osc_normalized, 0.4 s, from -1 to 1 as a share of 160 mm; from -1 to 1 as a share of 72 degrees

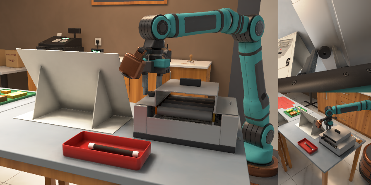R 822 -85 108, 0 0 -100, -35 94 0, 39. Camera 1440 533 296, -66 -73 -21, -75 67 3

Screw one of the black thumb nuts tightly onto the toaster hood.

[0.001, 0.000, 0.004, -0.003, 0.003, 0.626, 0.29]
